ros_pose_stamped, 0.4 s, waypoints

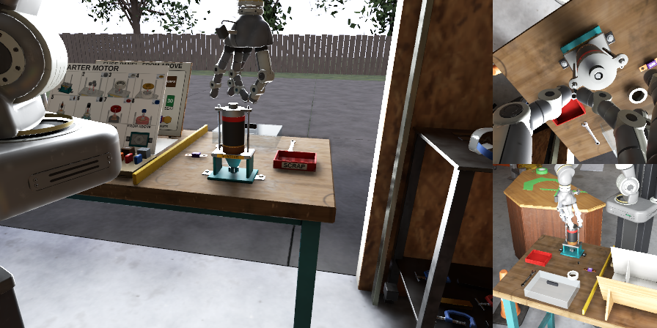R 523 -95 220, 0 0 -100, 20 98 0, 5, tips 0 -16 175, 30 95 176, 0 12 177, -30 95 176. Base. Camera -167 -529 329, 79 50 -34, 54 -84 1
pose: {position: {x: 0.5232, y: -0.0953, z: 0.2198}, orientation: {x: -0.101, y: -0.995, z: 0.000, w: 0.001}}
gripper: {position: 0.0048}
thumb: {thumb_x: 0.0000, thumb_y: -0.0164, thumb_z: 0.1753}
index: {index_x: 0.0303, index_y: 0.0952, index_z: 0.1763}
middle: {middle_x: 0.0000, middle_y: 0.0117, middle_z: 0.1770}
ring: {ring_x: -0.0303, ring_y: 0.0950, ring_z: 0.1763}
base: {forward: 0.0000, left: 0.0000, turn_left: 0.000}

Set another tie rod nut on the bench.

pose: {position: {x: 0.5220, y: -0.1023, z: 0.2368}, orientation: {x: -0.167, y: -0.986, z: -0.001, w: 0.001}}
gripper: {position: 0.0000}
thumb: {thumb_x: 0.0000, thumb_y: -0.0078, thumb_z: 0.1719}
index: {index_x: 0.0303, index_y: 0.0948, index_z: 0.1765}
middle: {middle_x: 0.0000, middle_y: -0.0008, middle_z: 0.1716}
ring: {ring_x: -0.0303, ring_y: 0.0957, ring_z: 0.1758}
